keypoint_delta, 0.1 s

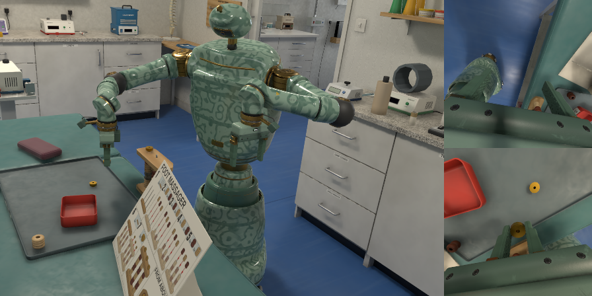R -357 634 1378, -1 100 0, -24 -1 97, 26. L 120 517 1211, 0 100 0, -83 0 -56, 95. Base. Camera 1463, 3 37 93, 100 -8 0

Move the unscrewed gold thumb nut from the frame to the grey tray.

R470525504479501505517501495 L500500500
